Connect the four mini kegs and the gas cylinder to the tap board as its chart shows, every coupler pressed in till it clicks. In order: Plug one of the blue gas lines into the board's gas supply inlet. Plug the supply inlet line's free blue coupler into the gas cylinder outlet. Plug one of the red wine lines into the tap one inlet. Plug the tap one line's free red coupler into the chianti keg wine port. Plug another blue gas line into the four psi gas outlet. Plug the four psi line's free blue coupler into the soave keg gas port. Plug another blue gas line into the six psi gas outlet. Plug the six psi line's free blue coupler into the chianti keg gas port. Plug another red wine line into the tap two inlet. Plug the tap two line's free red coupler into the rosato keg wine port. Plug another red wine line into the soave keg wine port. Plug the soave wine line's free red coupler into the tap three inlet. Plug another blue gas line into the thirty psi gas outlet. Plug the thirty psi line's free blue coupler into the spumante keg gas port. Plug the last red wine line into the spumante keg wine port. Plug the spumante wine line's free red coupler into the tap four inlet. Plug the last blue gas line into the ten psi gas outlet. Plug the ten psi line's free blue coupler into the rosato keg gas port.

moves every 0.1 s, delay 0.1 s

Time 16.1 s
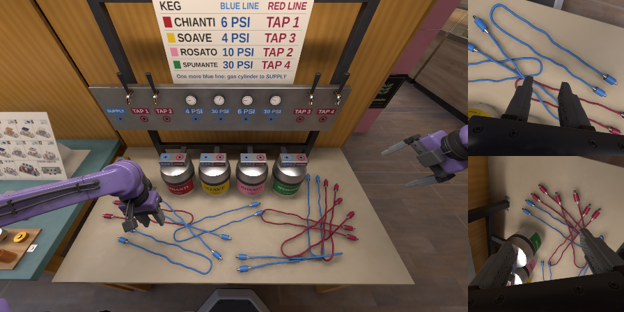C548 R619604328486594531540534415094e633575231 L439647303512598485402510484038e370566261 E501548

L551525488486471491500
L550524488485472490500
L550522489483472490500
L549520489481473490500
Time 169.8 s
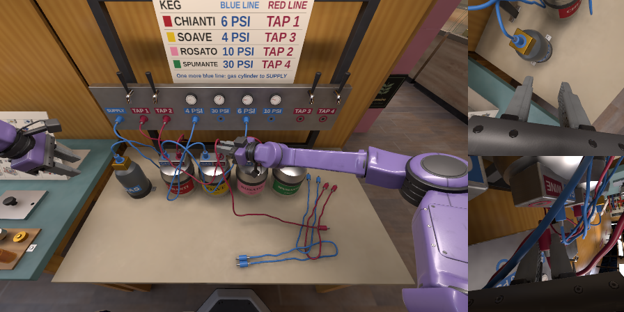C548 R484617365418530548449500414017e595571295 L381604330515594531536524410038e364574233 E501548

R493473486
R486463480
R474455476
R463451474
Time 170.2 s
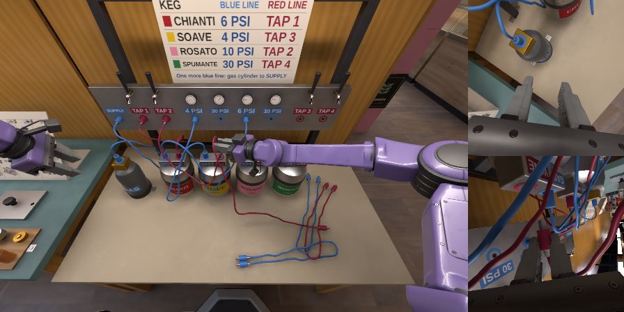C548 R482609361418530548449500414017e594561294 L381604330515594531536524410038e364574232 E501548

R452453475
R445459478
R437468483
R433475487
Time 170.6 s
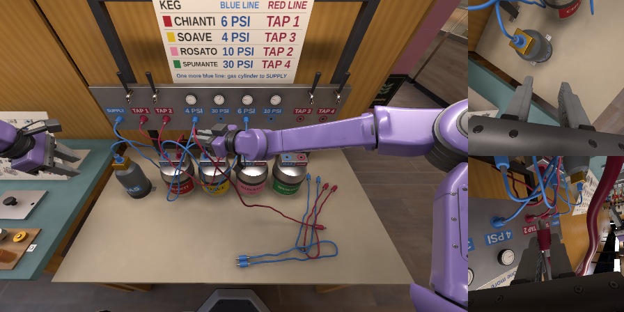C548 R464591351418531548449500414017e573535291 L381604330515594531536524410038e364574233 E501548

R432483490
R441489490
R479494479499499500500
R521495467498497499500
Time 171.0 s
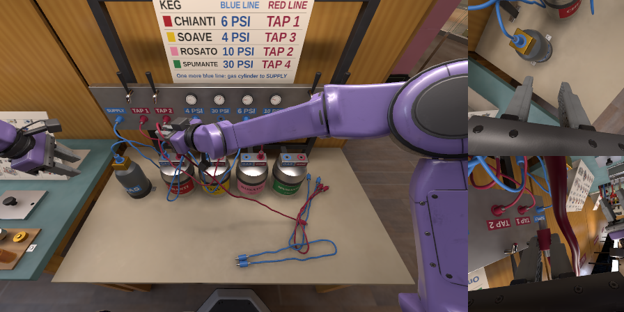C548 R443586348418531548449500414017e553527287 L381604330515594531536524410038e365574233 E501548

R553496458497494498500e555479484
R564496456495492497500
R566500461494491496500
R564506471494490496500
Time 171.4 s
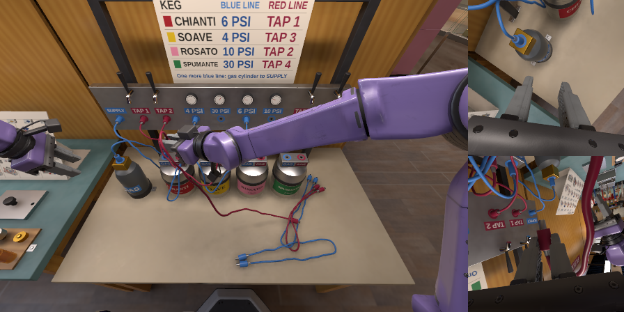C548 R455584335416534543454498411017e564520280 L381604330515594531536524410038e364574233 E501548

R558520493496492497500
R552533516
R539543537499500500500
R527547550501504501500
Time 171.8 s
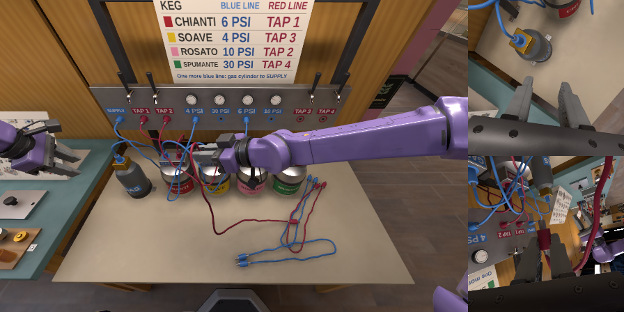C548 R478591332414539533462495408017e596538283 L381604330515594531536524410038e364574233 E501548

R515547557503507502500
R508546558505508502500
R504540553505508503500
R504535547505508503500
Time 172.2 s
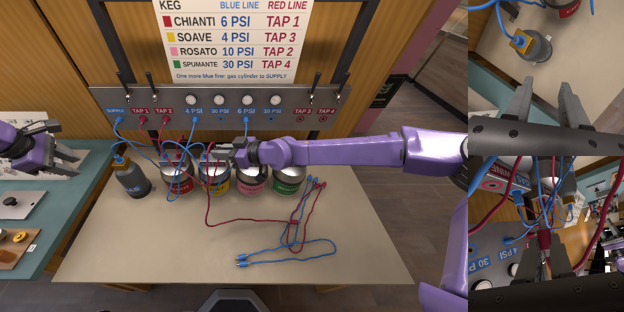C548 R484608351416536540456497410017e597557292 L381604330515594531536524410038e364574233 E501548

R504526537504506503500
R502519527503504501500
R501510516
hold
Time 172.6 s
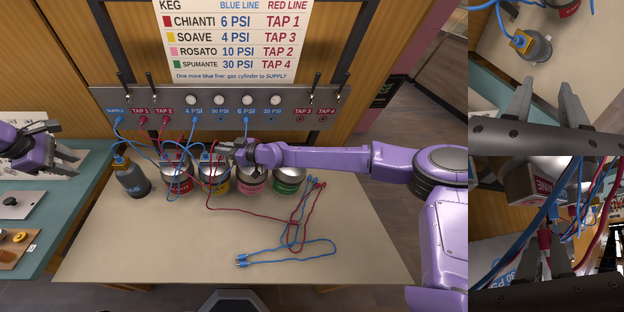C548 R484618364418532547450500413017e594569296 L381604330515594531536524410038e364574232 E501548

R500500502500501501500
hold
hold
hold
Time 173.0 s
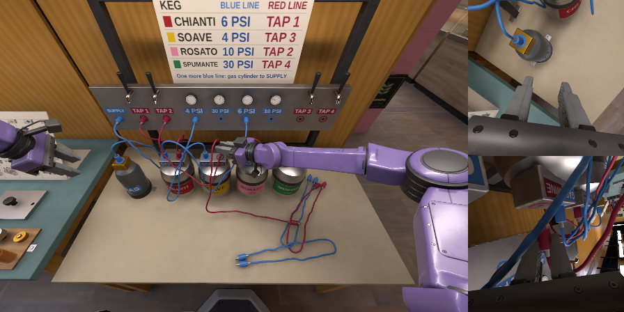C548 R484618365418532548449500414017e594569296 L381604330515594531536524410038e364574233 E501548

hold
hold
hold
hold
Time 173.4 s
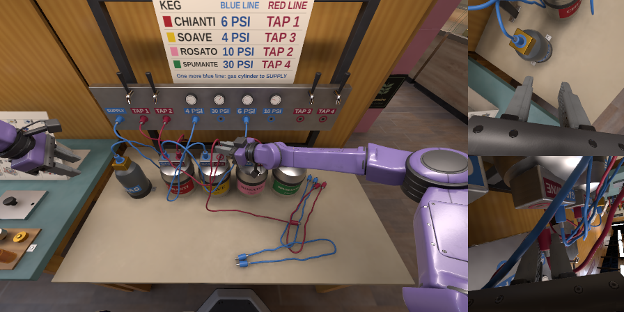C548 R484618365418532548449500414017e594569296 L381604330515594531536524410038e364574233 E501548

hold
R500498499
R500492498
R499483496
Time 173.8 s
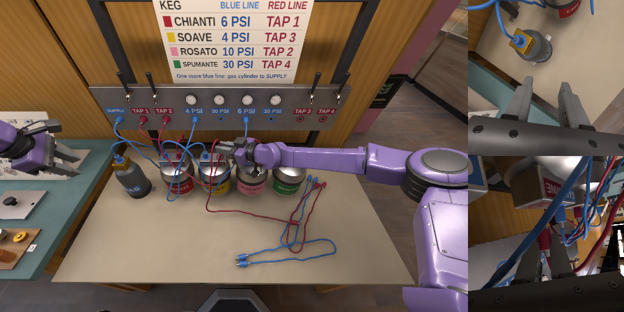C548 R484618365418532548449499414017e594568296 L381604330515594531536524410038e364574233 E501548

R498469493
R496457490
R493444486
R490436484
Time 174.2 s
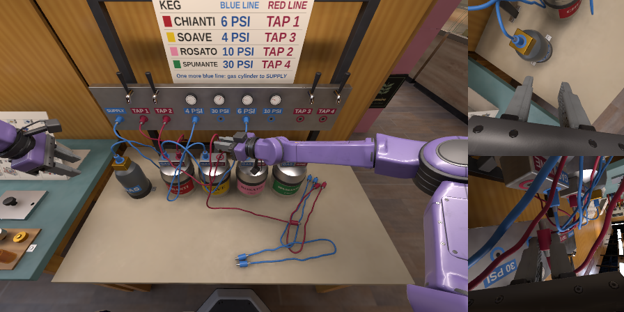C548 R483606362418531548449500414017e593554293 L381604330515594531536524410038e364574232 E501548

R487431483
R484430483
R481430484
R477432484
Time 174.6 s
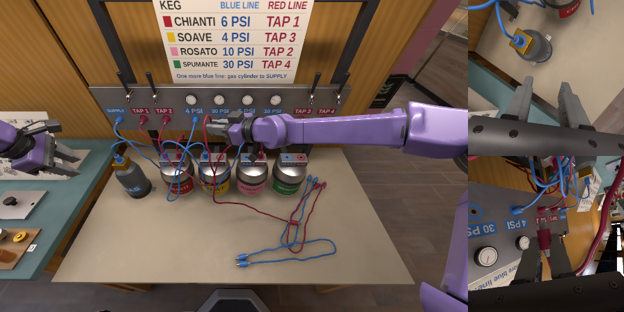C548 R479582357418532548449500414017e589534285 L381604330515594531536524410038e364574233 E501548

R472434485
R466437485
R458441486
R451448488
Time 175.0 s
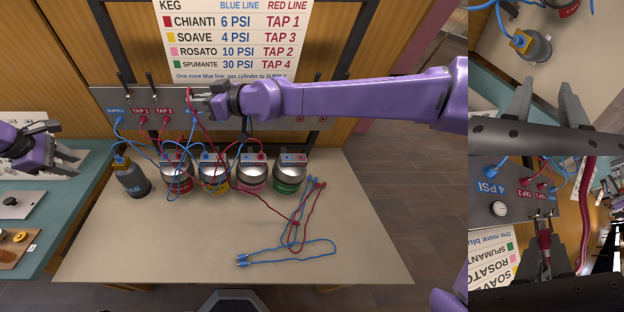C548 R468558351418532548449499414017e578521277 L381604330515594531536524410038e364574233 E501548

R442460491
R442472490
R472490480500499499500
R512505468499497498500
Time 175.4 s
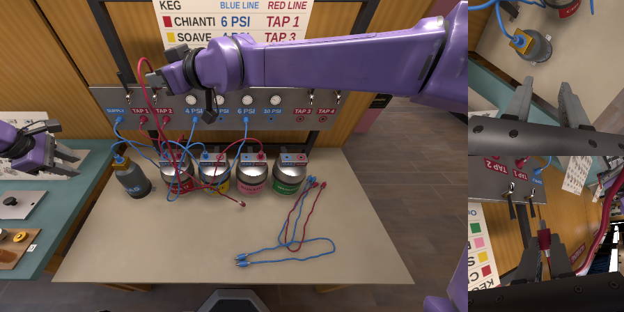C548 R448544347418532548449499414017e562515273 L381604330515594531536524410038e364574233 E501548

R541523463494491495500
R550537466489486492500 L504497499
R547552477487483490500
R542561488488484490500
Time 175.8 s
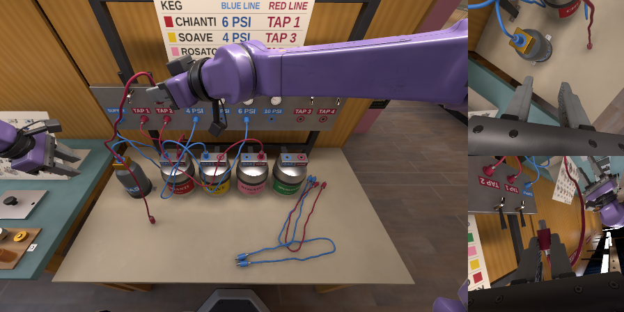C548 R460553335416541536459496409017e580520276 L381604331515594531536524410038e364574233 E501548

R535566498490487492500
R532567505493490494500
R530568511
R527568518
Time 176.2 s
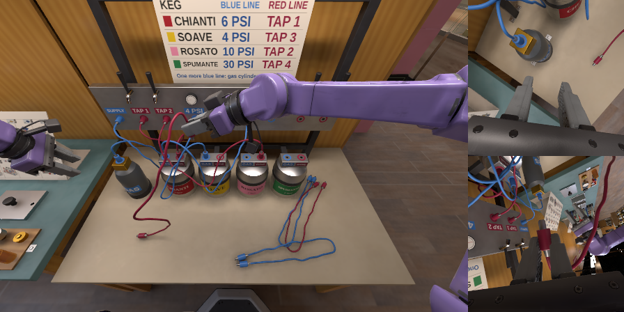C548 R473576334416552518472489405017e593536284 L381604330515594531536524410038e365574233 E501548

R522567526501503501500
R517564532504506503500
R513560539507510505500
R511554543510513507500
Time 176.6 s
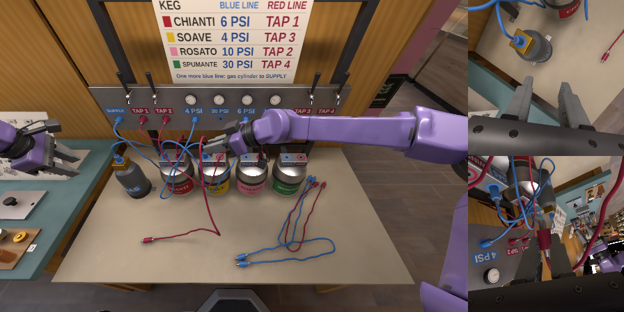C548 R480600344416550522470490405017e596551291 L381604330515594531536524410038e364574232 E501548

R510544544511515508500
R508533542511515508500
R505521537509512507500
R503513529506509505500
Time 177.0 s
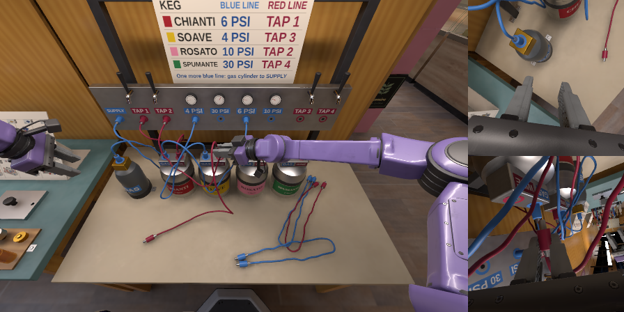C548 R483615359417538541455498411017e595565295 L381604330515594531536524410038e364574232 E501548

R502507517
hold
hold
R500499500
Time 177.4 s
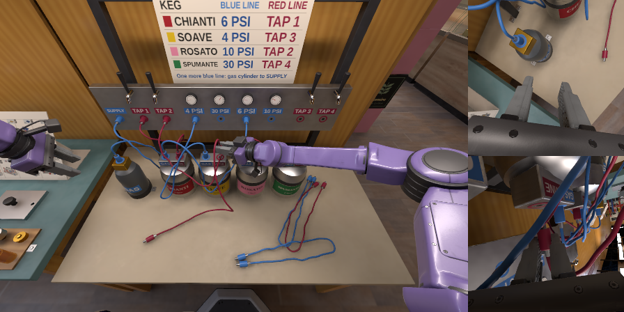C548 R484618365419534547450500414017e594569296 L381604330515594531536524410038e364574233 E501548

hold
hold
hold
hold
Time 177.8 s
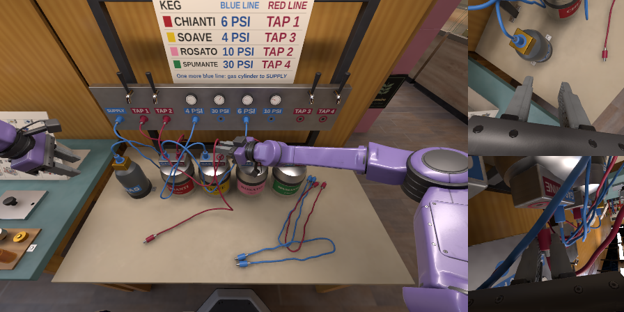C548 R484618365419534547450500414017e594569296 L381604330515594531536524410038e364574233 E501548

hold
R500504500501500501500
R500509501502500502500
R500512501
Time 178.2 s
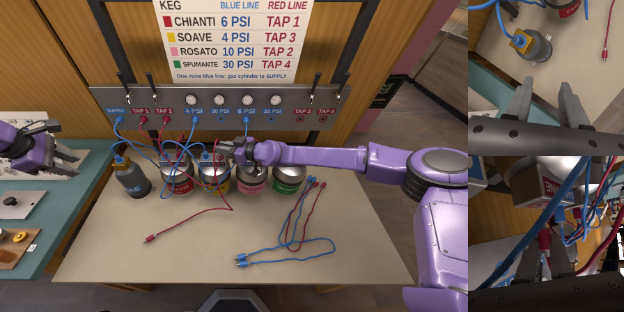C548 R484619365419533548450500414017e594571296 L381604330515594531536524410038e364574233 E501548

R500510501
R500507500
R500506500
R500506499
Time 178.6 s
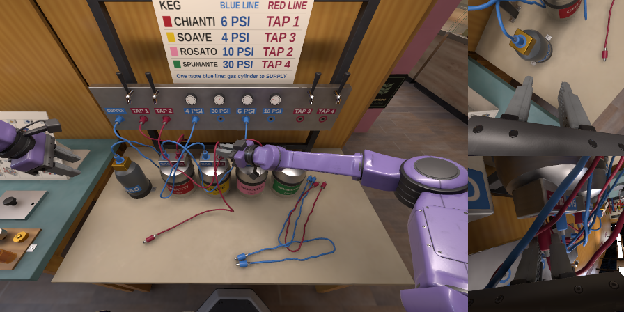C548 R484622365418532548450501414017e595575296 L381604330515594531536524410038e364574233 E501548

R500506500
hold
hold
hold
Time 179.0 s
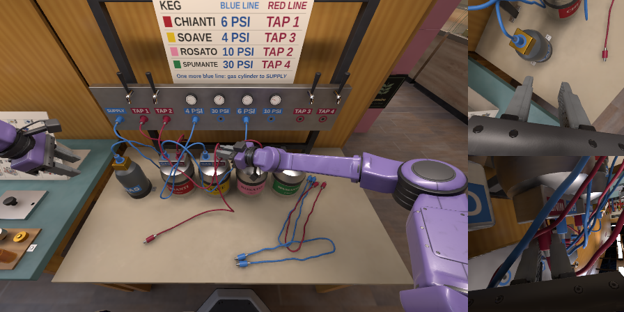C548 R484623365418531548450501414017e595577296 L381604331515594531536524410038e364574233 E501548

hold
hold
R500504501
R500507500499500499500
R500509500
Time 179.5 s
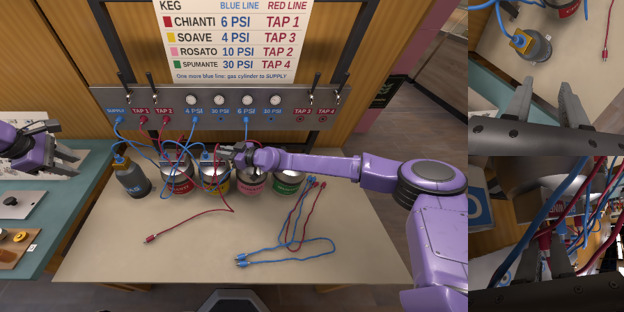C548 R484624365418531548450501414017e595577296 L381604331515594531536524410038e364574233 E501548

R500510500498500499500
R500510500498500499500
R500512500497500498500
R500514500
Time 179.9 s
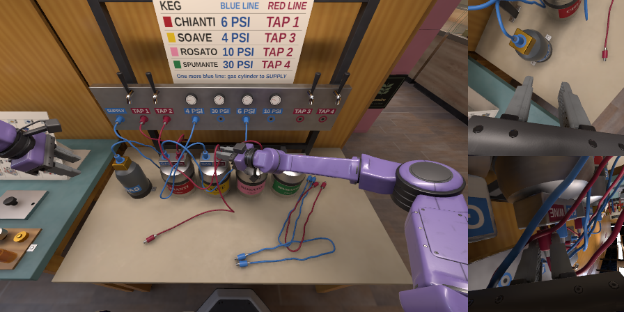C548 R484625365418532548449501414017e594578296 L381604331515594531536524410038e364574233 E501548

R500515500496500497500
R501513500
R501511500
R500505500499500499500
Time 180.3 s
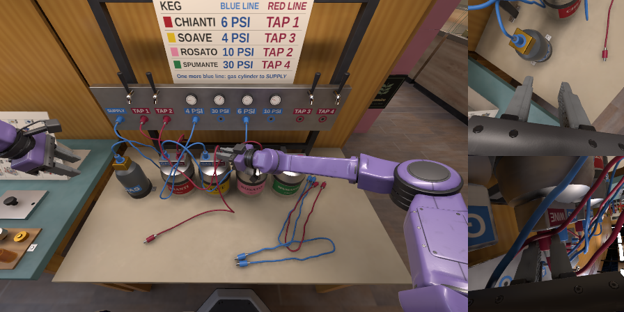C548 R484626366419533548449500414017e594578297 L381604331515594531536524410038e364574233 E501548

R500500500500500501500
R500499500
hold
hold
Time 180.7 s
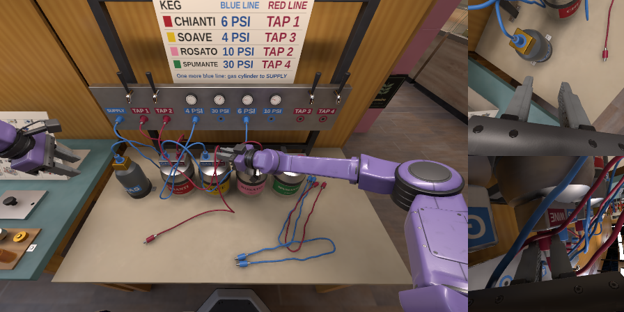C548 R484626365419532548449500414017e594577296 L381604330515594531536524410038e364574233 E501548

R500499500501500500521
hold
hold
hold
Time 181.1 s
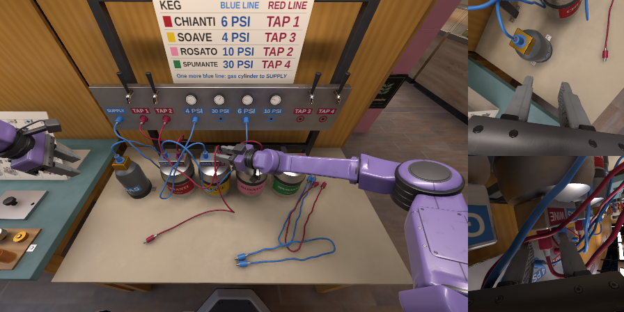C548 R484626365419532548449501414038e594577296 L381604330515594531536524410038e364574233 E501548

R501500500
R505499495499499500500
R509499487499497500500
R510502472498492498500
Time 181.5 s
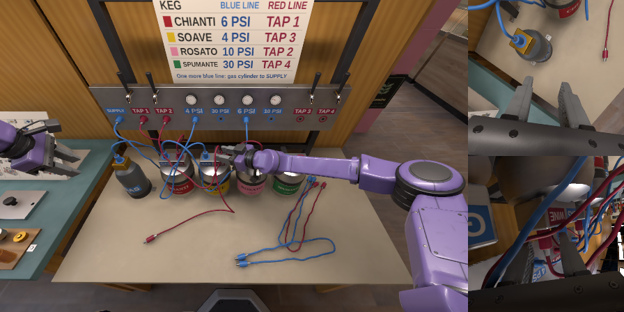C548 R485626364418532548450500414038e597577295 L381604330515594531536524410038e364574233 E501548

R508506458498486496500
R503509443498480493500
R499511433498475492500
R496511427500471492500
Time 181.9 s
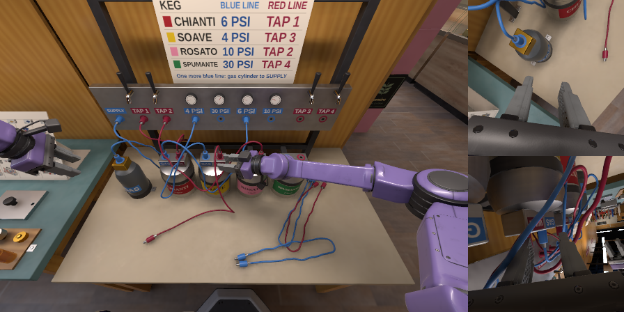C548 R487628348413538532466501406038e604580289 L381604330515594531536524410038e364574233 E501548

R495512427503470492500
R493511431508469493500
R491510435512468495500
R488510442516468497500
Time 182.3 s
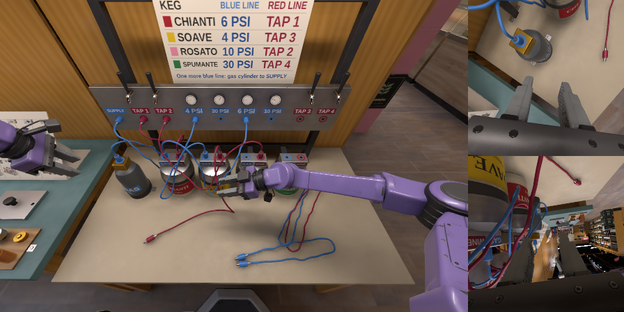C548 R485632323411546502502508400038e607584286 L381604330515594531536524410038e364574233 E501548

R486510448519469499500
R483509457522470501500
R482510465524472503500
R480510472526473506500
